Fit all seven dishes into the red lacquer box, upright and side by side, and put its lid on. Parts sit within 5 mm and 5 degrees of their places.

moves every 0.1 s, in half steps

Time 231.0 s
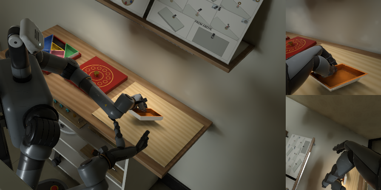C545 R515750455513486598595530491096t517487622i529606623m506607625r482607621e420812409 L540836561556583503507499400000t516460623i524447625m506446624r486457556e441796585

L500534500505500496500
L500534500505500496500
L500528500503500496500
L500522500
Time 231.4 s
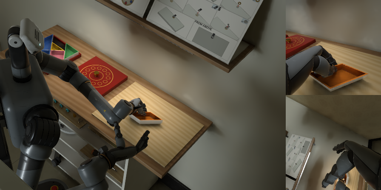C545 R515750455513487598595530491096t517487622i529606623m506607625r482607621e420812409 L540842561559581506507502400000t516460623i524447625m506446624r486457556e440798583

L500514500
L499508498
hold
hold
L498498501t504480491i499511495m500510495
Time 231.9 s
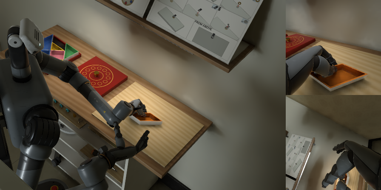C545 R515750455513486598595530491096t517487622i529606623m506607625r482607621e420812409 L541843561559581506507502400000t517460623i524446625m506446624r486457556e440799582

L498494501t499500500i500501500m500501500e503494505
Lt500501500i500499500m500499500e504494505
Lt500501500i500498500m500498500
Lt500501499i500498499m500498499
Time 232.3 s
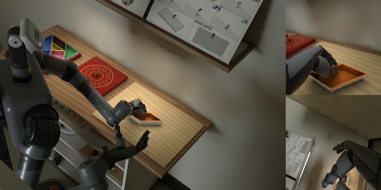C545 R515750455513486598595530491096t517487622i529606623m506607625r482607621e420812409 L540843561558581506507502400002t516463623i524445625m506445624r486457556e441798583

L500496500i500497500m500497500
Lt500508500i501491500m500492500r500501504
L500496500m500492500r500501505
L500486500m500494500r500501505
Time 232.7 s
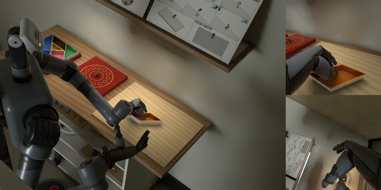C545 R515750455513486598595530491096t517487622i529606623m506607625r482607621e420812409 L540842561559581505507502400015t516469623i525437625m506438624r487458560e441798583

L500472500r500501505
L500466500497500504500r500501505
L498468501495500504500r500501504
L498476501495500504500
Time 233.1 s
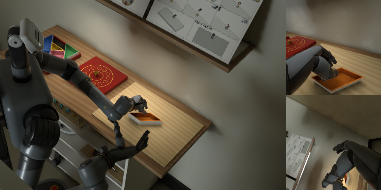C545 R515750455513486598595530491096t517487622i529606623m506607625r482607621e420812409 L540836561557582504507500400019t516471623i525435625m506435624r487460566e441797584

L498486501495500504500
hold
L500502500499500503500
hold
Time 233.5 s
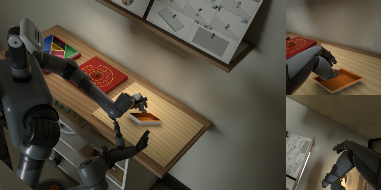C545 R515750455513486598595530491096t517487622i529606623m506607625r482607621e420812409 L540834561555583502507498400019t516471623i525435625m506435624r487460566e441796585

hold
hold
L500506500
L500512500
L500520500e500500500
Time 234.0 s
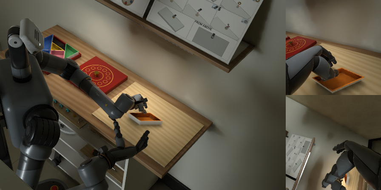C545 R515750455513486598595530491096t517487622i529606623m506607625r482607621e420812409 L540836561555584502507498400019t516471623i525435625m506435624r487460566e441797584

L500526500
L500530500
L500530500
L500524500
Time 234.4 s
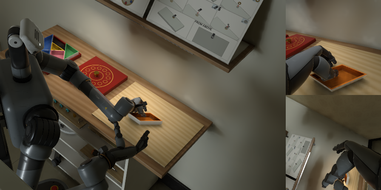C545 R515750455513486598595530491096t517487622i529606623m506607625r482607621e420812409 L540842561555584502507498400019t516471623i525435625m506435624r487460566e441798583

L499516498
hold
L499506498500500500500r500500501
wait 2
Lt501496501i499505500m500504501
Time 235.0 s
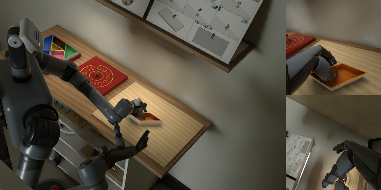C545 R515750455513486598595530491096t517487622i529606623m506607625r482607621e420812409 L540843561555584502507498400019t516471623i525435625m506435624r487460566e441798583

hold
Lt500496500i499506500m500505500
Lt500494500i499506500m500506500
Li499506500m500506500
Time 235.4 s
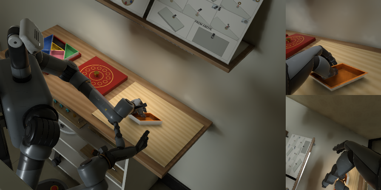C545 R515750455513486598595530491096t517487622i529606623m506607625r482607621e420812409 L540843561555584502507498400008t517466624i525442625m506441625r487460566e441798583

Lt500495500i499506500m500506500
Lt500494500m500506500
Lt500498499i500503499m500502499
L500502500t502484494i499510496m500508495r500500499
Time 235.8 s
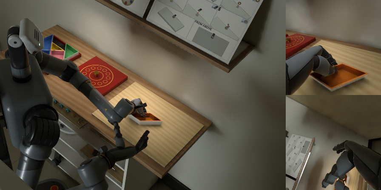C545 R515750455513486598595530491096t517487622i529606623m506607625r482607621e420812409 L540843561555584503507498400000t517462624i524445626m506445626r487460566e441798583

L500496500t504470485i499517492m500515491r500500497
L500484500t506461477i498522489m500519488
L500468500t505467482i499518491m500516490r500500497
L500456500500502500500t505473487i499515493m500513492r500500497e504486513
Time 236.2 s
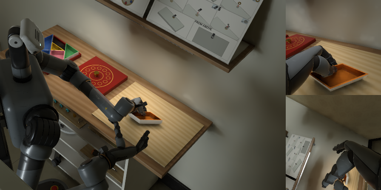C545 R515750455513486598595530491096t517487622i529606623m506607625r482607621e420812409 L540840561555584502507498400000t516460623i524447625m506446624r487460563e441798583

L500450500500508500500t505471486i499516493m500514492e503482521
L503452501500516500500t506468483i499518491m500516491r500500497e496482529
L505464502500524500500t507464480i498520490m500518490e489482532
L508474503499534498500t507463478i498521489m500519489r500499497e481480540
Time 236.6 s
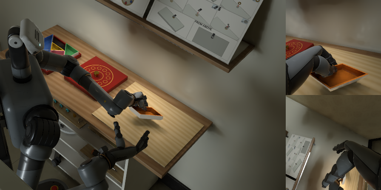C545 R515750455513486598595530491096t517487622i529606623m506607625r482607621e420812409 L541831560555584496495498400000t516460623i524447625m506446624r487460559e440794589

L510484502499544498500
R499500503 L512492501500550500500
L512496501498552501500r500499499
R499500498 L513502498498550501500e474474539
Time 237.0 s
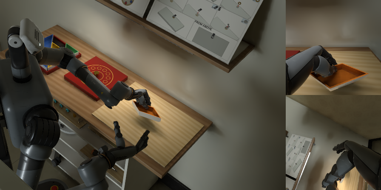C545 R515750455513486598595530491096t517487622i529606623m506607625r482607621e420812409 L543829560550583477461498408000t516460623i524447625m506446624r487459557e434789598

R499500498 L511506499499546498500e480474532
L508508498499538498500
L507510501498528501500
L505510502498516501500
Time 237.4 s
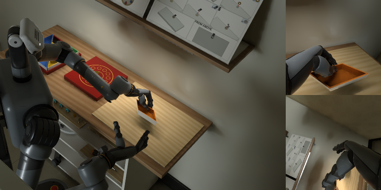C545 R515750455513486598595530491096t517487622i529606623m506607625r482607621e419812409 L545831559542583464437498422000t516460623i524446625m506446624r487458557e431785603

L503508501499508498500
L500506500
hold
hold
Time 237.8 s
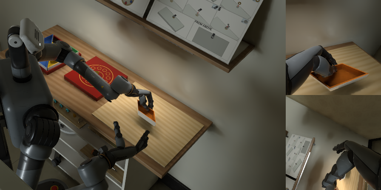C545 R515750455513486598595530491096t517487622i529606623m506607625r482607621e419812409 L545832559541583462434498425000t516460623i524446625m506446624r487458557e430785603

L499504498
L499512498
L499522498501498497500
L499530498502498495500
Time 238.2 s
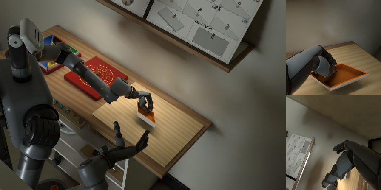C545 R515750455513487598595530491096t517487622i529606623m506607625r482607621e419812409 L545835559542583463435499424000t516460623i524446625m506446624r487458557e430787602

L499536498503498492500
L500534500
L499530498501498497500e498512492
L500522500
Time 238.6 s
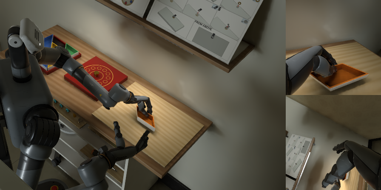C545 R515750455513487598595530491096t517487622i529606623m506607625r482607621e419812409 L546842559546582464436503423000t516460623i524446625m506446624r487458557e429791600

L500512500
L498508501
hold
hold
L500498500t504480492i499511496m500510495
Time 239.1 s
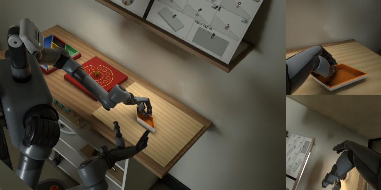C545 R515750455513486598595530491096t517487622i529606623m506607625r482607621e419812409 L546843559546582465436503423000t516460623i524446625m506446624r487458557e429792599

L500494500t500501500i500501500m500501500
Li500499500m500499500
Lt500501500i500499500m500498500
Lt500500499i500498499m500498499
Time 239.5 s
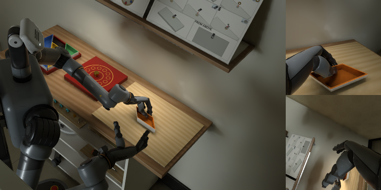C545 R515750455513486598595530491096t517487622i529606623m506607625r482607621e420812409 L546843559546582464436503423002t516463623i524445625m506445625r487458557e429792600

L500498500t500501499i500497499m500497499
Lt500508500i501490500m500492500r500501504
L500496500t500509501i501490500m500492501r500502506
L500484500i501494500r500502506
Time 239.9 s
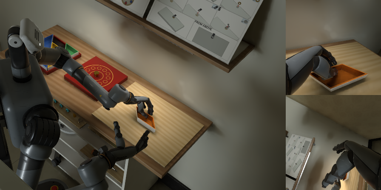C545 R515750455513486598595530491096t517487622i529606623m506607625r482607621e420812409 L546842559546581464436503423015t516469623i525436625m506437625r487459560e429792600

L501470502t501503500r500500506
L499466503499502503500m500499500r500500504
L499468503498502505500
L500474500498502505500r500500501
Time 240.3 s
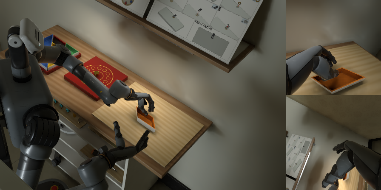C545 R515750455513486598595530491096t517487622i529606623m506607625r482607621e420812409 L545836559544582463435501424020t517472623i525435624m506435625r487460566e429789602

L500484500498502505500e507480510
L498494501498502505500
L499502503
hold
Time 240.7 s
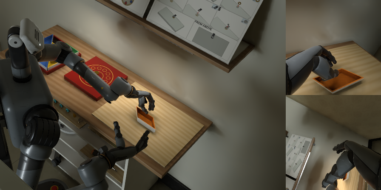C545 R515750455513486598595530491096t517487622i529606623m506607625r482607621e420812409 L545834559541583462434498425020t517472623i525435624m506435625r487460566e430786603

hold
hold
L500504500
L502510499
L501520497
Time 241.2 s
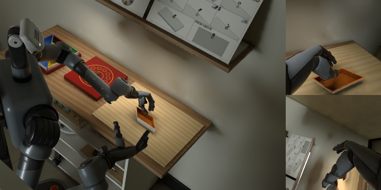C545 R515750455513486598595530491096t517487622i529606623m506607625r482607621e420812409 L545835559541583462434498425020t517472623i525435624m506435625r487460566e430787603

L499528498
L500532500
L502530499502498499500
L499522498
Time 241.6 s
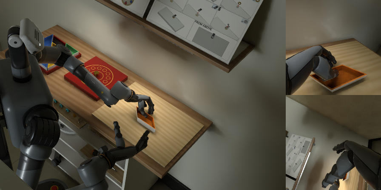C545 R515750455513487598595530491096t517487622i529606623m506607625r482607621e420812409 L546842559541583462435498424020t517472623i525435624m506435625r487460566e430790600

L499514498
L500506500
Lr500500501
hold
L500504500
Lt500499500i500502500m500504499
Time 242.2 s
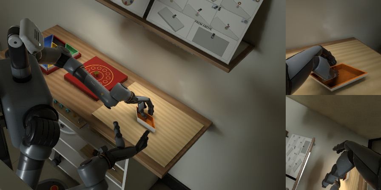C545 R515750455513486598595530491096t517487622i529606623m506607625r482607621e420812409 L546843559541583463435499424020t517471623i525435624m506435625r487460566e430791600

Lt500496500i500504500m500506499
Li500504500m500505500
Li500504500m500504500
Lt500497500i500504500m500504500
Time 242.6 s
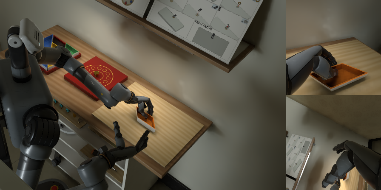C545 R515750455513486598595530491096t517487622i529606623m506607625r482607621e420812409 L546843559541583463435499424011t517468623i525439624m506442624r487460566e430791600

Lt500497500i500504500m500505500
Lt500497500i500505500m500505500
Lt500497500i500505500m500505500
Lt500497501i500505500m500499500
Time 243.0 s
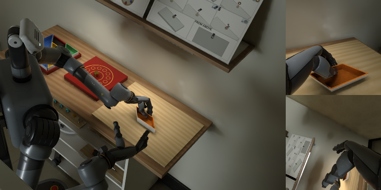C545 R515750455513486598595530491096t517487622i529606623m506607625r482607621e420812409 L546843559541583463435499424002t517464623i524445625m506446625r487460566e430791600

Lt500497501i500505500
Li500501500
Lt501486494i499508496m500509496r500500499
Lt503471486i499515493m500517492r500500497
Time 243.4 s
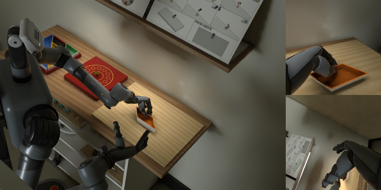C545 R515750455513486598595530491096t517487622i529606623m506607625r482607621e420812409 L546843559541583463435499424000t517462624i524447625m506447624r487460565e430791600

Lt506462477i498522489m500521488
Lm500518489r500500497
L500496500m500519489r500500497
L500488500
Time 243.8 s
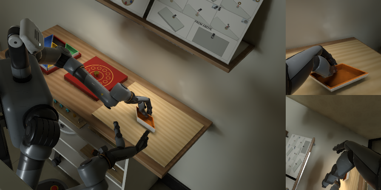C545 R515750455513486598595530491096t517487622i529606623m506607625r482607621e420812409 L545843559541583463435498424000t517461623i524447624m506447624r487460561e430791600

L500474500t506466481i498520490m500518490r500500497
L500462500t505472486i499516492m500514492e504480513
L498452501500494500500t504473487i499515493m500513493r500499497e506478513
L496450500501488502500t505470485i499517492m500515492e506484508
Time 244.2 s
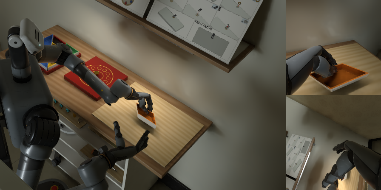C545 R515750455513486598595530491096t517487622i529606623m506607625r482607621e420812409 L545835559542583464437498422000t517461623i524447624m506447624r487459558e430788602

L494456501500480500500t506466482i498519491m500517491e508494498
L492468502500472500500t507463479i498521490m500519489r500499499e511504490
L489480501498462501500i498521489e516514479
L487490500498454501500r500499499e523520469
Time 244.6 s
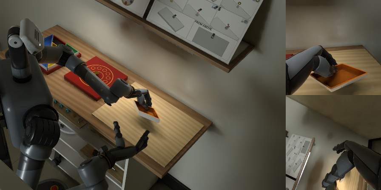C545 R515750455513486598595530491096t517487622i529606623m506607625r482607621e420812409 L543829560549583475458497409000t517461623i524448624m506448624r487458557e433788600

L486498498500450500500e528522460
L486500498501448502500e531522454
L488506499501452502500e529522453
L490510498500460500500e524518457
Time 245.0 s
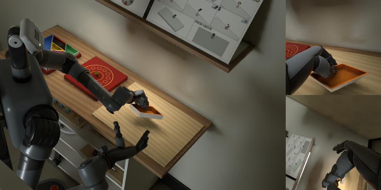C545 R515750455513486598595530491096t517487622i529606623m506607625r482607621e420812409 L541829560555584493492497400000t517461623i524448624m506448624r486458556e439793591

L491512500500468500500e518514467
L494510501500478500500
L497510499500488500500
L500508500500494500500
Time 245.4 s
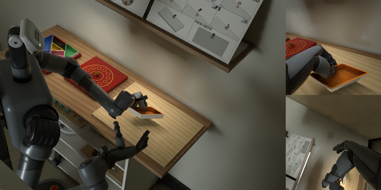C545 R515750455513487598595530491096t517487622i529606623m506607625r482607621e420812409 L540832561555583501506497400000t517461623i524448624m506448624r486458556e441795586

hold
hold
hold
L498504501
L500512500502500499500
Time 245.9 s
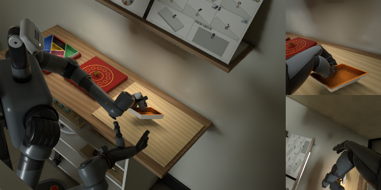C545 R515750455513486598595530491096t517487622i529606623m506607625r482607621e420812409 L540833561555583502507498400000t517461623i524448624m506448624r486458556e441796585

L500522500506500499500
L500530500508500498500
L500534500507502497500
L500534500505502497500
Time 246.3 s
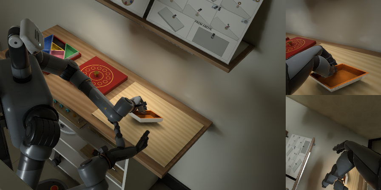C545 R515750455513486598595530491096t517487622i529606623m506607625r482607621e420812409 L540840561556582506506503400000t517461623i524448624m506448624r486458556e441797584

L500528500
L500520500502500499500
L500514500e504498498
L500508500
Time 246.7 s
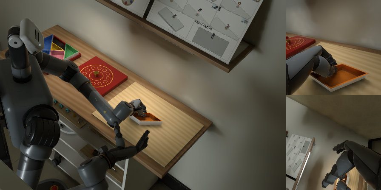C545 R515750455513486598595530491096t517487622i529606623m506607625r482607621e420812409 L540844561557582507506505400000t517461623i524448624m506448624r486458556e441798582

hold
hold
hold
L498498501t503480492i499511496m500510495
L498494501t501500500i500501500m500501500
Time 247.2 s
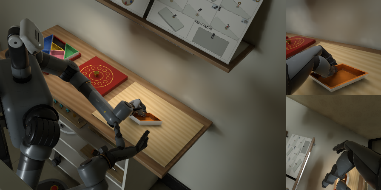C545 R515750455513486598595530491096t517487622i529606623m506607625r482607621e420812409 L540843561556582507506504400000t517462623i524447625m506448624r486458556e441798583

Lt500501500i500499500m500499500
Lt500501500i500498500m500498500
Lt500500499i500498499m500498499
Lt500501499i500497499m500497499
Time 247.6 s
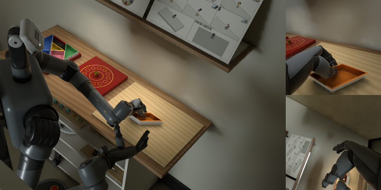C545 R515750455513486598595530491096t517487622i529606623m506607625r482607621e420812409 L540843561557582507506504400003t517464623i524445624m506446624r486458556e441798583

L500498500t500508500i501491500m500490500r500501504
L500494500i501490500r500502506
L500482500t500505501m500493501r500502508
L500470500498500501500i500497500
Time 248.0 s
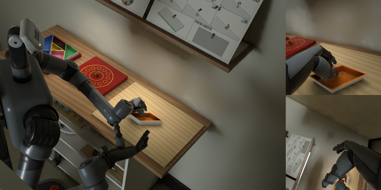C545 R515750455513486598595530491096t517487622i529606623m506607625r482607621e420812409 L540840561557582507506504400019t517472624i525435624m506436625r487460563e441797583

L500466500496500502500r500500504
L499470498495500503500m500499500
L498478501492498502500
L498486501492500502500r500500501
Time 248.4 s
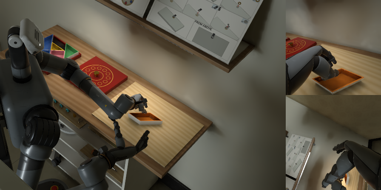C545 R515750455513486598595530491096t517487622i529606623m506607625r482607621e420812409 L540834561556583503507499400020t517472624i525435624m506435625r487460566e441797584

L498496501495500503500
L499502498
hold
hold
hold
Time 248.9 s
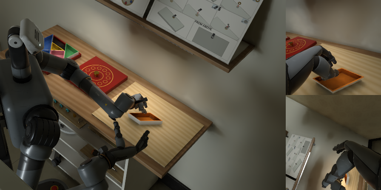C545 R515750455513486598595530491096t517487622i529606623m506607625r482607621e420812409 L540835561555584502507498400020t517471624i525435624m506435625r487460567e441797585

L500504500
L500512500
L500520500500498500500e502498499
L500528500
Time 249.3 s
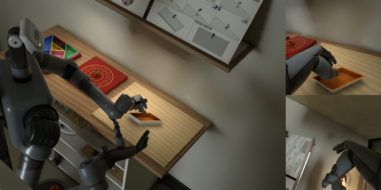C545 R515750455513486598595530491096t517487622i529606623m506607625r482607621e420812409 L540837560555584502507498400020t517471624i525435624m506435625r487460567e441797584

L501530502
L500530500
L500522500
L500514500502498499500
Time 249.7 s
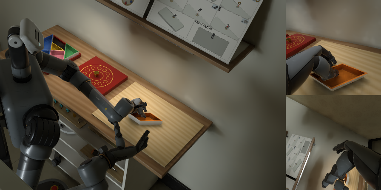C545 R515750455513487598595530491096t517487622i529606623m506607625r482607621e420812409 L540843561555584502507498400020t517471624i525435624m506435625r487460567e441798583

L500508500
hold
hold
Lt500496500i500502500m500503500
Lt500494500i500504500m500505500
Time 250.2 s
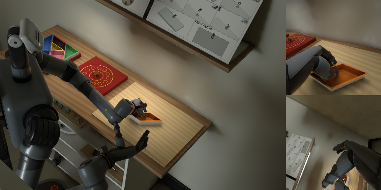C545 R515750455513486598595530491096t517487622i529606623m506607625r482607621e420812409 L540843561555584503508499400017t517470624i525436624m506436625r487460566e441798582

Lt500494500m500505500
Lt500494500i500504500m500505500
Lt500495500i500504500m500505500
Lt500495500i500504500m500505500
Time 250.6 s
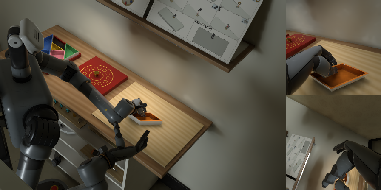C545 R515750455513486598595530491096t517487622i529606623m506607625r482607621e420812409 L540843561555584503508499400004t517463624i525441624m506443625r487460566e441798582

Lt500494500i500504500m500505500
Lt500499499i500504500m500505499
Lt500500499i500504500m500501499
Li500505500m500500499
